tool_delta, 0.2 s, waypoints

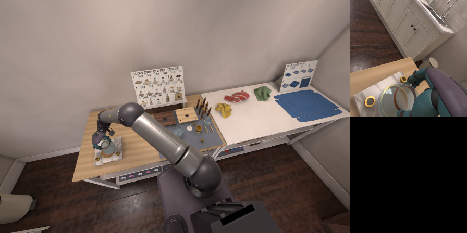R -487 773 333, 0 100 1, -71 1 -70, 48, tips 15 15 124, 24 78 125, 6 78 125, -10 43 56, -22 42 51. Base. Camera 919, 0 80 60, 100 0 0

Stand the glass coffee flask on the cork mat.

R482525512499499491485t501522496i499489499m500490498r500500500l500500500 B500500500
